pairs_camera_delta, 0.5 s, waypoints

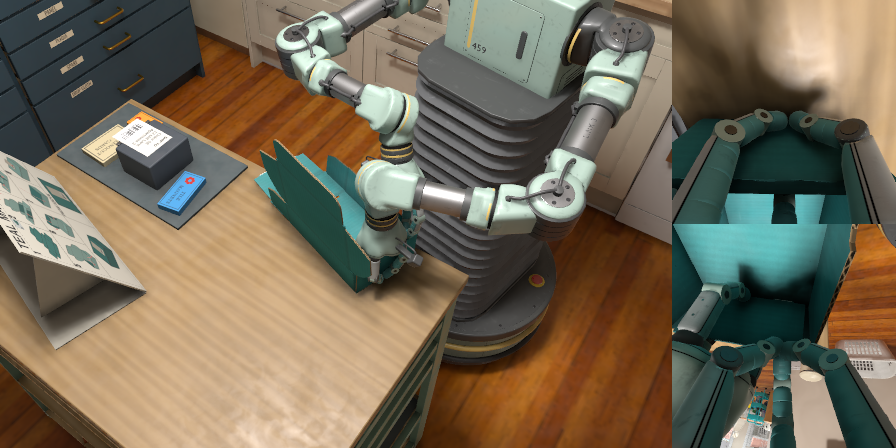R 133 13 1217, 13 89 43, 98 -19 10, 0, tips 0 -9 147, 2 1 143, -9 3 144. L 90 95 1235, 5 68 73, -35 70 -62, 10, tips 0 14 145, 8 0 145, -15 -8 147. Base. Camera 1031, -1 -64 -77

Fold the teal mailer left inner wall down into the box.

R: position x=-1 y=+5 z=+5 rotation rx=+1.6 ry=-0.2 rz=+0.3 grip=+1 thumb thumb_x=+0 thumb_y=+7 thumb_z=-3 index index_x=-7 index_y=-3 index_z=-3 middle middle_x=+15 middle_y=-1 middle_z=-6 | L: position x=-1 y=+4 z=+1 rotation rx=+0.7 ry=+0.2 rz=+0.6 grip=-10 thumb thumb_x=+0 thumb_y=-5 thumb_z=-2 index index_x=-10 index_y=+1 index_z=-4 middle middle_x=+11 middle_y=+5 middle_z=-5 | base forward=+0 left=+0 turn_left=+0.0
